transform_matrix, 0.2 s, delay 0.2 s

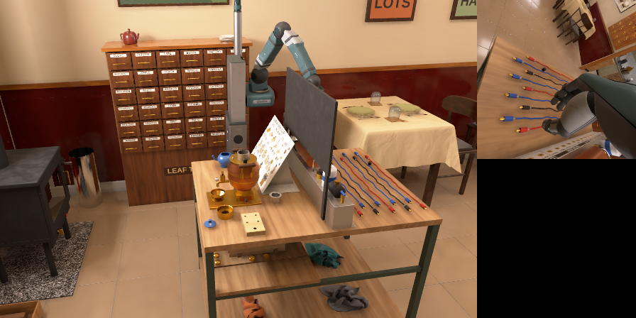R 361 -438 225, -22 -15 -96, 82 -56 -10, 32, tips 15 24 124, 22 71 125, 4 71 125. Base. Camera -365 -2416 974, 10 90 -43, 99 -12 -1
matrix: 0.528 0.820 -0.220 0.361 0.812 -0.564 -0.152 -0.438 -0.249 -0.098 -0.964 0.225; gripper: 0.032; thumb: 0.015 0.024 0.124; index: 0.022 0.071 0.125; middle: 0.004 0.071 0.125
base: 0.000 0.000 0.000

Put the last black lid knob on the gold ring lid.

matrix: 0.450 0.874 -0.182 0.449 0.846 -0.483 -0.224 -0.482 -0.284 -0.053 -0.957 0.187; thumb: 0.015 0.023 0.124
